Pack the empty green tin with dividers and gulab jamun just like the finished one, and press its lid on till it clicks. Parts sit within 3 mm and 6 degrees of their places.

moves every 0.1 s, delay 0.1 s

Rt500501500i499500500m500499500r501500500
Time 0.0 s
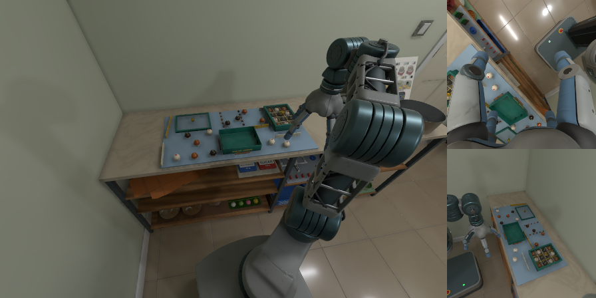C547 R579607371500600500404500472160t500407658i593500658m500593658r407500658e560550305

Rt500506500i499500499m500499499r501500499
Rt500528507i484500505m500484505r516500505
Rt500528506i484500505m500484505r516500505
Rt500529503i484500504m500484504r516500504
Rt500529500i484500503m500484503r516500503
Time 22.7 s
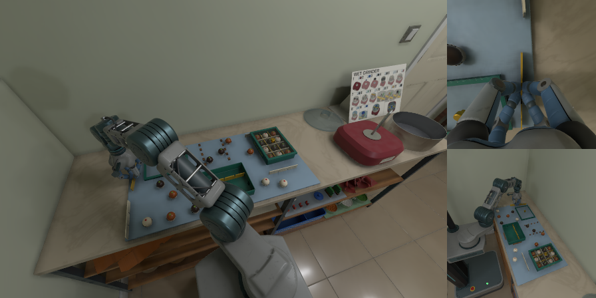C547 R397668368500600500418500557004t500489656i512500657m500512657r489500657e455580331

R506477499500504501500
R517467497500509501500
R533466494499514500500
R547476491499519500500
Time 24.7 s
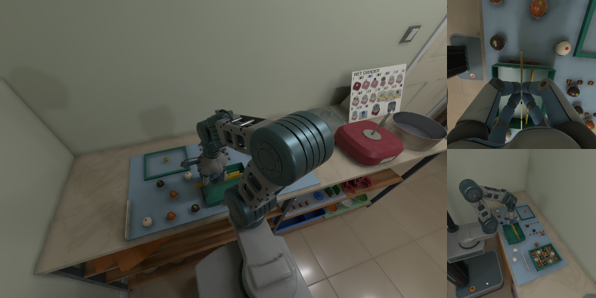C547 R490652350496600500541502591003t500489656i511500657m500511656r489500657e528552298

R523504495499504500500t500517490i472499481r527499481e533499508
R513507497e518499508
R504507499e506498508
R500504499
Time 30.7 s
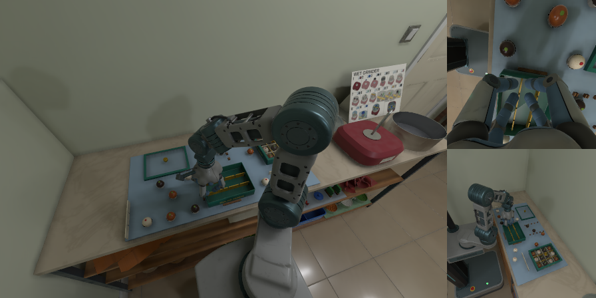C547 R485657344500600500530500595024t500478657i522500657m500522657r479500658e534551313

R445500481500469500500
R444500482500467501500
R445500482500467501500
R445500482500467500500e458511501
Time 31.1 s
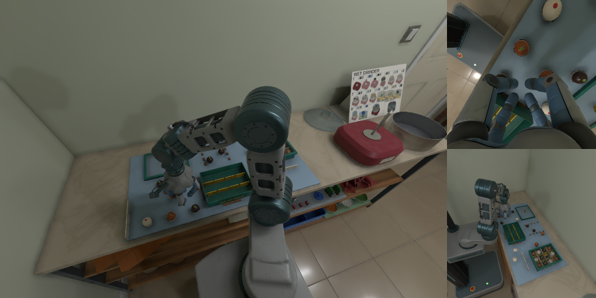C547 R458657335500600500480500598024t500478657i522500657m500522657r479500657e516552316

R445501482500467500500
R445500482500468501500
R445500482500471501500
R447501482500474501500
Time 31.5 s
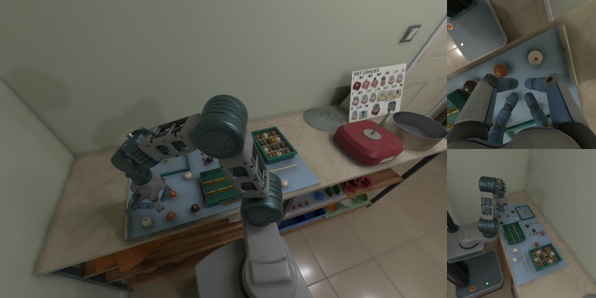C547 R434657327500600500436500576024t500478657i522500657m500522657r479500657e496557316

R450503483500478501500
R458505486501484501500
R469508490501490501500
R481508494500495501500
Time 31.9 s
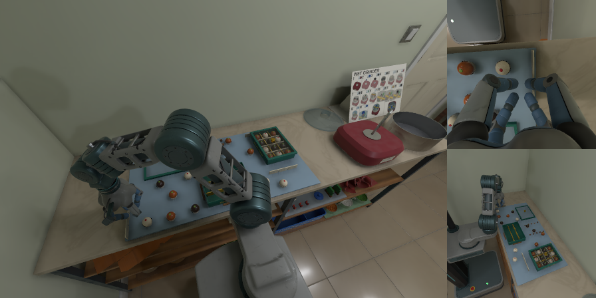C547 R413658320500600500414500551024t500478657i522500657m500522657r479500657e478563314

R490508497
R495506499
hold
hold
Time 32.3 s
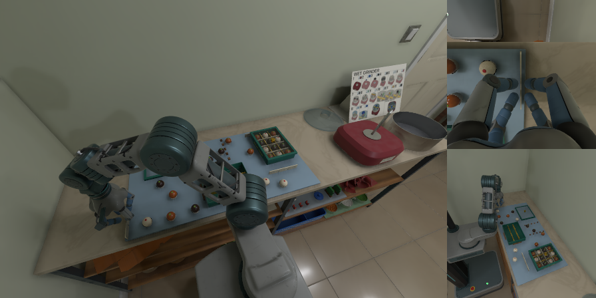C547 R407661319500600500412500547024t500478657i522500657m500522657r479500657e472566313

hold
R501504500
R502509500500499500500
R502512501
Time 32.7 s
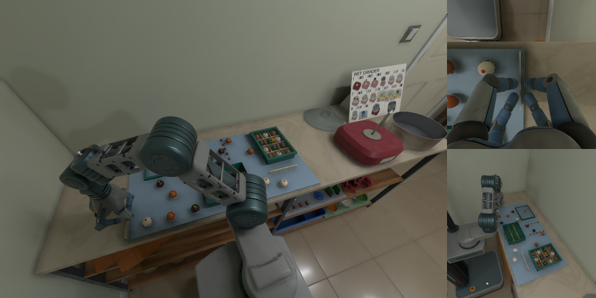C547 R407662319499600500412499548024t500478657i522500657m500522657r479500657e472567313

R501512501
R501509500
R501506500
hold
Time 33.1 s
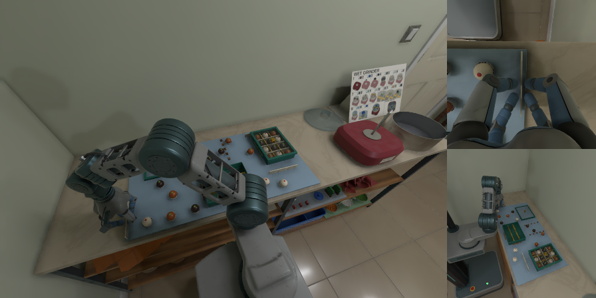C547 R407667319500600500412500547024t500478657i522500657m500522657r479500657e471568313

hold
hold
R500500500t500505500i496500501m500495500r505500500
hold
Rt500505500i496500500m500495500r505500500
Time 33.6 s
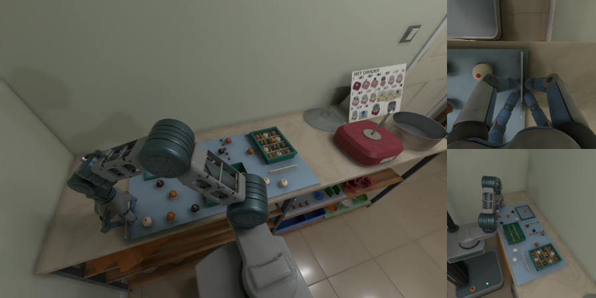C547 R407667319499600500412500547022t500479658i521500657m500521657r480500658e471568313

Rt500505500i494500500m500495500r505500500
Rt500505500m500495500r505500500
Rt500505500i495500500m500495500r505500500
Ri494500500m500499500r501500500
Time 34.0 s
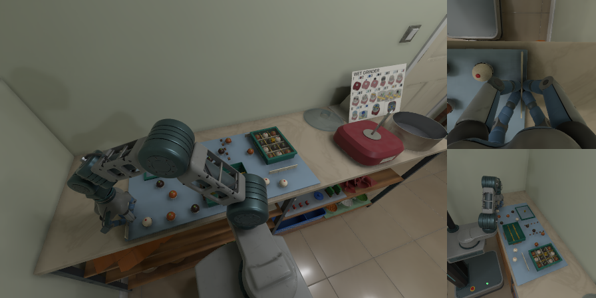C547 R407668319499600500412500547010t500486658i515500658m500515658r486500658e471568313

Rt500507496i489500494m500489494r511500494
Rt500514491i479500486m500478486r522500486
Rt500519487i472500479m500471479r529500479
R500498500i473500481m500472481r528500481
R500491500t500517489i474500482m500474482r527500482
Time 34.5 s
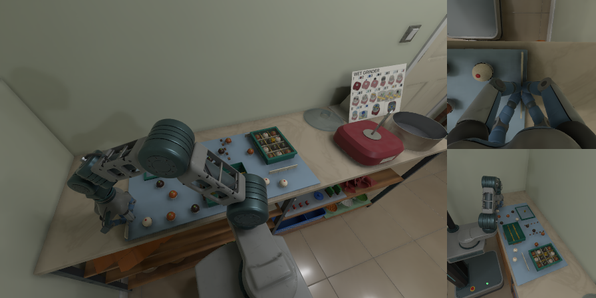C547 R407668319499600500412500547003t500489656i512500656m500511656r489500656e471568313

R502482501
R511472505t500516490
R523466510
R538472516499500499500
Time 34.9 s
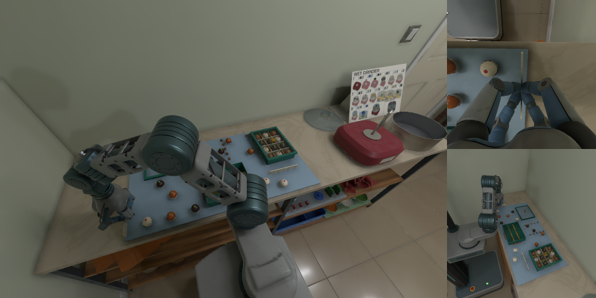C547 R409660320499600500412499547003t500489656i512500656m500511656r489500656e475565313

R549483520
R555492523499500499500
R557497523498500499500
R557500523
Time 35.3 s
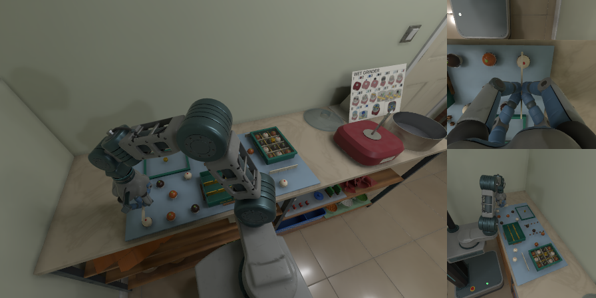C547 R428652328500600499412500547003t500489656i512500656m500511656r489500656e494557316

R557501524499500499500
R557500523499499499500
R557500523498499499500
R557500524
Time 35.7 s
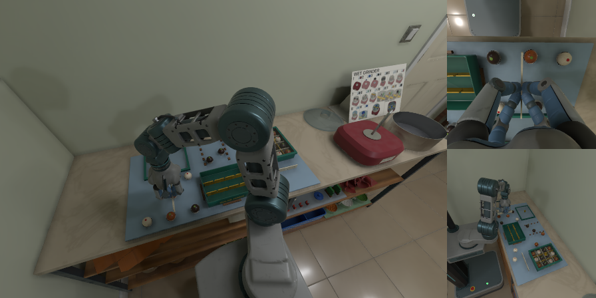C547 R453652337500600497411501546003t500489656i512500656m500511656r489500656e513553318

R556500524
R554500522499500499500
R550500521
R540501517
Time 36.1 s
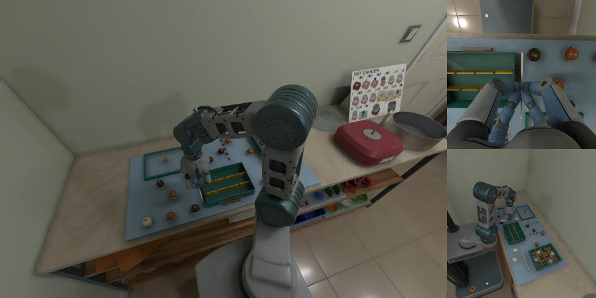C547 R477652347500600495411502546003t500489656i512500656m500511656r489500656e530551317

R529503512
R515506507
R506508503e501502505
R501506500500500499500
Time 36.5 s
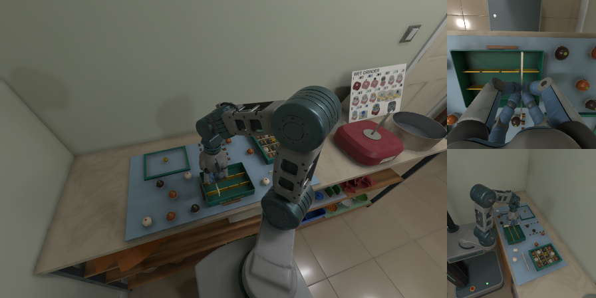C547 R491653353500600495411503546003t500489656i512500656m500511656r489500656e537551315

hold
hold
hold
R500504500
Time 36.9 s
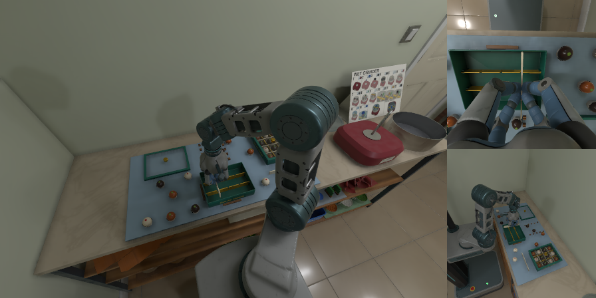C547 R491655353501600495411504546003t500489656i512500656m500511656r489500656e537552317

R500507500
R500507501500499500500
R500506501
R500509501501500500500
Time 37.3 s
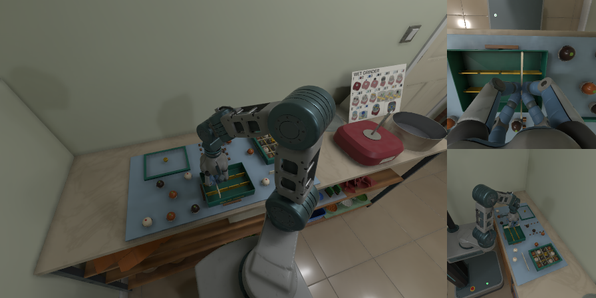C547 R491657353501600495411504545003t500489656i512500656m500511656r489500656e536552317

R500512500503500501500
R500512499504500502500
R501509499504500501500
hold
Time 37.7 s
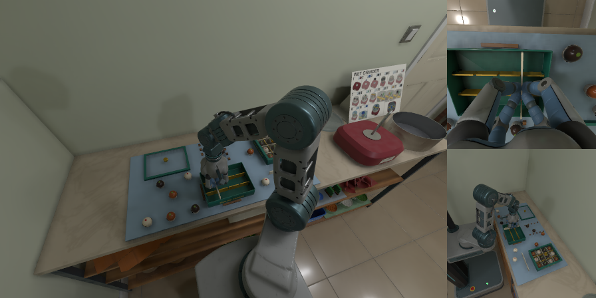C547 R491662353500600498411501545003t500489656i512500656m500511656r489500656e535552318

hold
R500500500
hold
hold
R500502499
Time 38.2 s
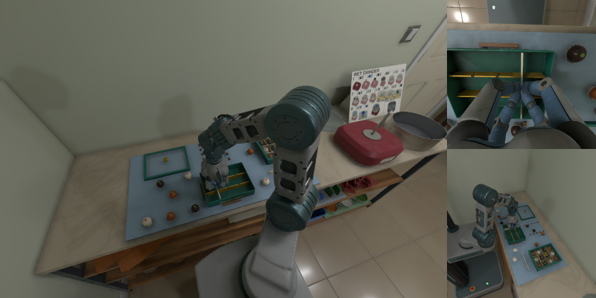C547 R491663353500600500411500545003t500489656i512500656m500511656r489500656e534552318

R500504499500501501500
R500505499
R500505500
R500505500
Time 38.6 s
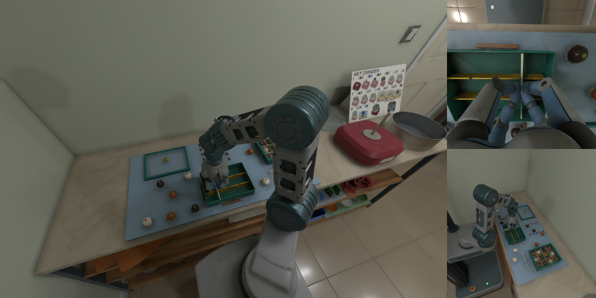C547 R491665352499600500411499546003t500489656i512500656m500511656r489500656e534552318

R500505500
R500504500
R500503500
hold
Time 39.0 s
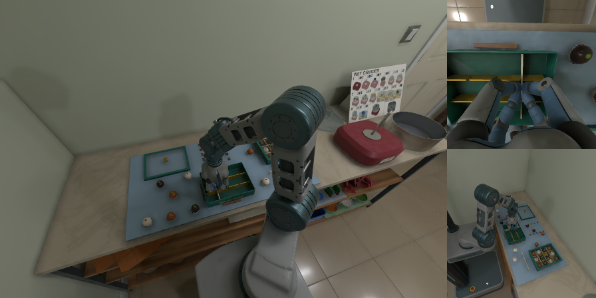C547 R491667352499600500411499546003t500489656i512500656m500511656r489500656e533553319

hold
Rm499474482
Rm499474482
Rt500512493i480500487m499480487r521500487
Rt500504498i493500496m500493496r507500496
Rt500499500i501500500m500501500r499500500
Rt500497500i503500500m500503500r497500500
Rt500496500i504500500m500504500r496500500
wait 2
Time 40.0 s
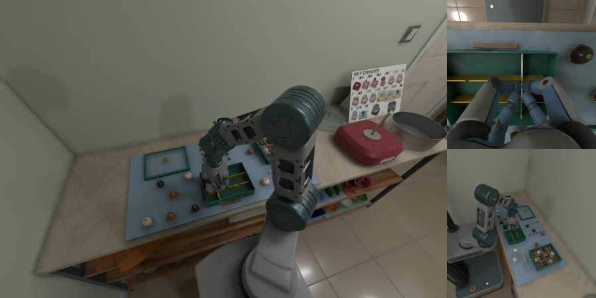C547 R491667352499600500411499546010t500486656i515500657m500515657r486500657e533553319

Ri502500500
R500499500
R500492500i502500500
R501485500
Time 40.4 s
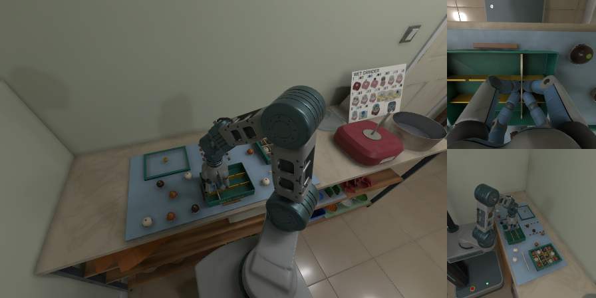C547 R491667352499600500411499546013t500484657i516500656m500517657r484500657e533553319

R509479503500503500500t500499500m500501500r499500500
R520477507500508500500t500498500r498500500
R537484511500516500500t500498501i501500501m500502501
R550494515499525500500t500498501
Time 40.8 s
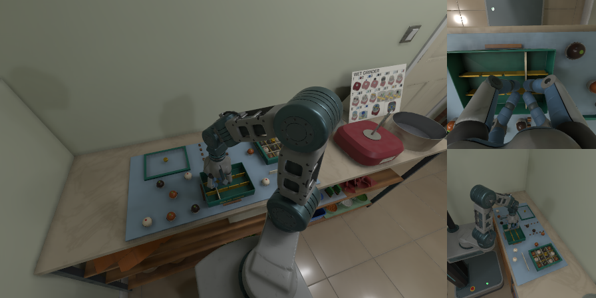C547 R495659354499600500414499551015t500483657i518500656m500517657r483500657e540551315

R555499517499531500500r499500501
R555500517500535499500
R553500517500537499500
R552500516500537499500
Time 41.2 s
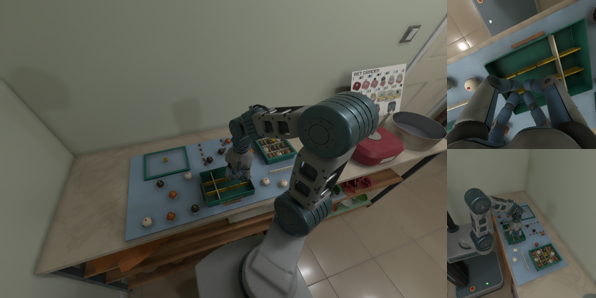C547 R518657360499600500444500583018t500481657i519500657m500518657r481500658e549551310

R552500516500537499500
R552500516500537500500
R553500517500536500500e516503504
R554500517500535499500
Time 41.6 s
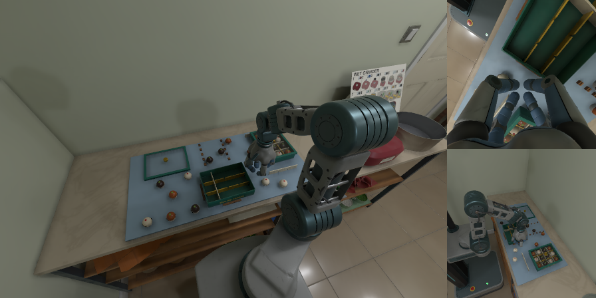C547 R537657366499600500489500599018t500481657i519500657m500518658r481500658e555551310

R553501515500530499500
R547504515501524499500
R537506512501517499500
R526508508501510500500
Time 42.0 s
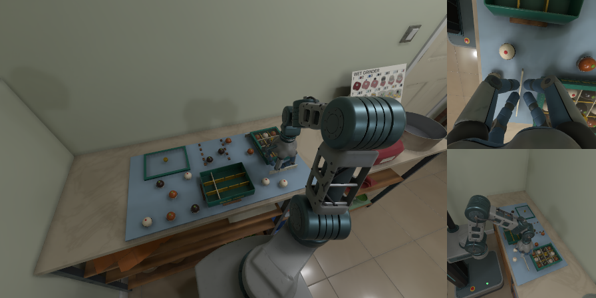C547 R560657373499600500537501593018t500481657i519500657m500518658r481500658e562552314

R515509505
R508508503500501499500
R503504501500500499500
hold
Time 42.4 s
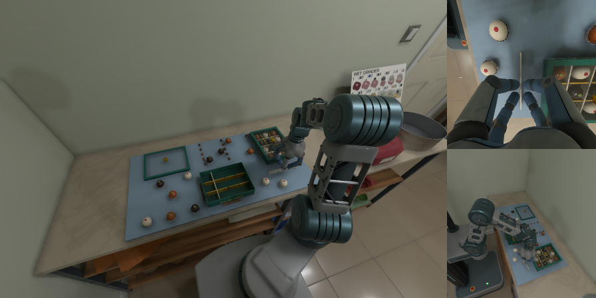C547 R571661376500600500549500587018t500481657i519500657m500518658r481500658e564554318

hold
hold
R500505500t500497500i502500500m500503500r498500500
R501509499
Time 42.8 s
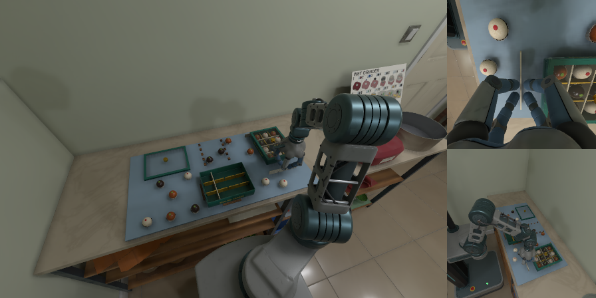C547 R571661376500600500549500587018t500481657i519500657m500518658r481500658e564554318

R501511499t500498500
R500511500
R500509500
R500506501
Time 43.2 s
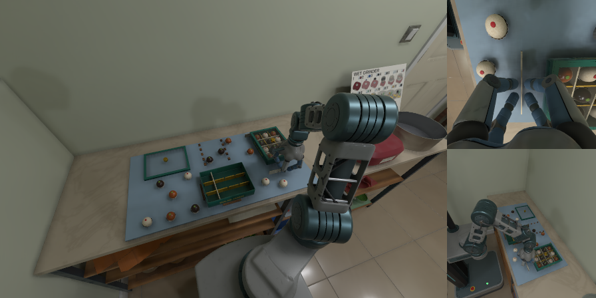C547 R571666376500600500549500587023t500479657i521500657m500521658r479500658e565555321

R500503500
hold
hold
Rt500505500i495500500m500495500r506500500
hold
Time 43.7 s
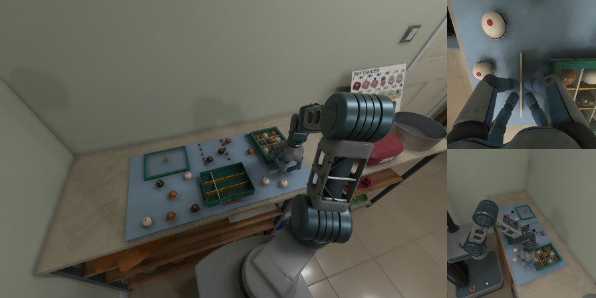C547 R571667376500600500549500587024t500479657i521500657m500521658r479500658e565555322

Rt500505500i495500500m500495500r506500500
Rt500505500i495500500m500495500r506500500
Rt500505500i495500500m500495500r506500500
Rt500505500i495500500m500495500r504500500
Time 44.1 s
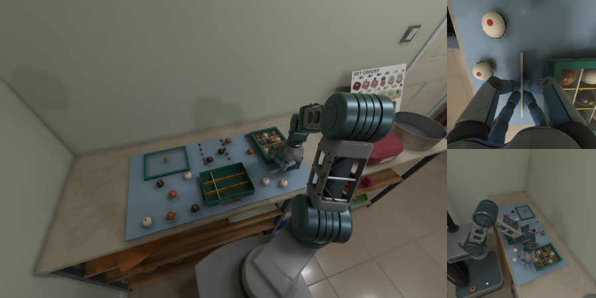C547 R571667376500600500549500587012t500485658i515500658m500516658r486500658e565555322

Rt500503498i494500497m500494497r507500496
Rt500510494i483500490m500483490r518500489
Rt500517489i474500482m500474482r528500481
Rt500518488i472500480m500472480r529500479
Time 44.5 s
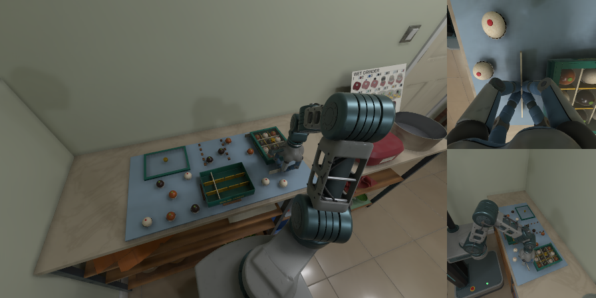C547 R571667376500600500549500587006t500488657i513500657m500513658r488500658e565555322

R500499500t500517489i473500482m500473482
R500492500500499500500i474500482r528500480
R498484499500497500500
R490473497500488500500
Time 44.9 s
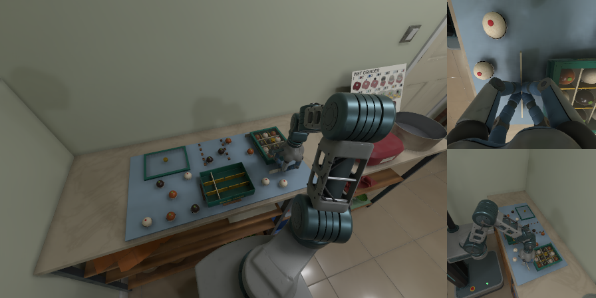C547 R571666376500600500548500588004t500489656i511500656m500512657r489500657e565555321

R481467495499478500500
R470471491498470500500
R462481489498465500500
R458491488498463500500
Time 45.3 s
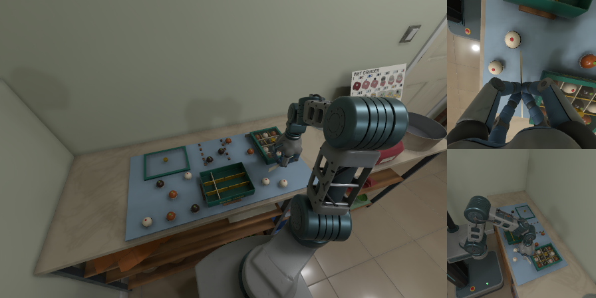C547 R563654374500600499521500598004t500489656i511500656m500512657r489500657e561552313

R459497488498463500500
R460500488498463501500
R460500488498463501500
R458500488498463501500
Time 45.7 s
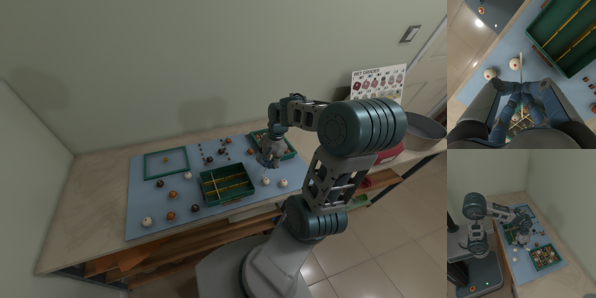C547 R546652369501600497466503594004t500489656i511500656m500512657r489500657e557551309

R457500487498463501500
R455501486498466502500
R455501486498471502500
R462502489499481501500
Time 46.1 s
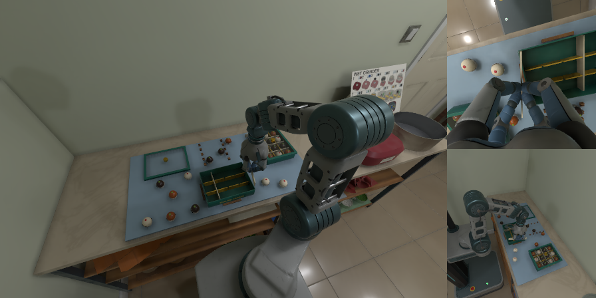C547 R527652363502600495422504563004t500489656i511500656m500512657r489500657e552551310

R473503492499490501500
R486505495
R496507499
R500506500
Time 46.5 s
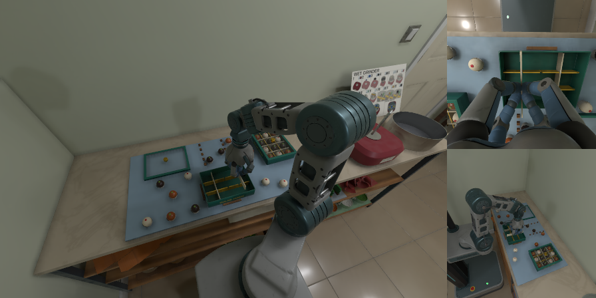C547 R515653360502600494412504546004t500489656i511500656m500512657r489500657e548551312

hold
R500500500
hold
hold
R500504501501501500500
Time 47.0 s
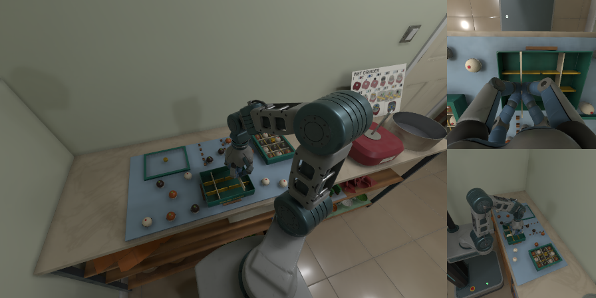C547 R515655360501600494412504547004t500489656i511500656m500512657r489500657e547551313

R500507502502502500500t500516491
R499507503
R499506502
R499509501501500501500
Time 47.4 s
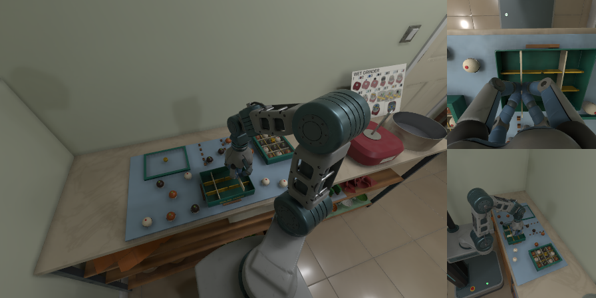C547 R515657360501600496413503548004t500489656i511500656m500512657r489500657e547551314

R500512499503500501500
R501512499504500501500
R501509499504500501500
hold
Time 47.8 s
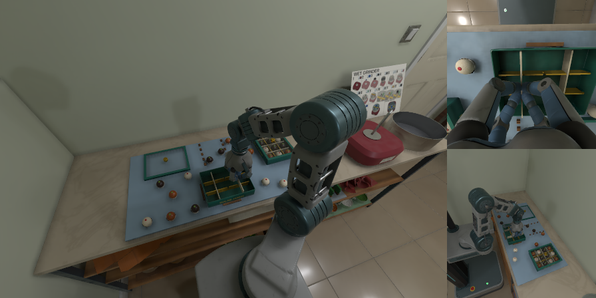C547 R515662360500600499413500548004t500489656i511500656m500512657r489500657e546551314

R500501499
hold
R500500500
hold
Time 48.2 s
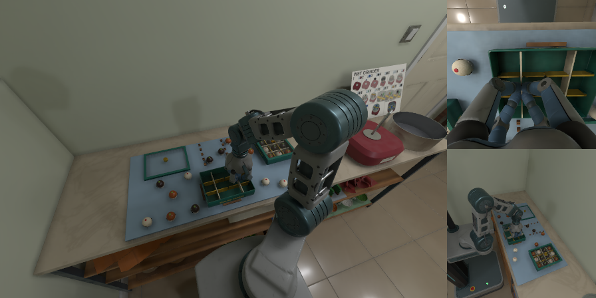C547 R515663360500600501413499548004t500489656i511500656m500512657r489500657e546551314

R500501500
R500503500
R500505500
R500505500
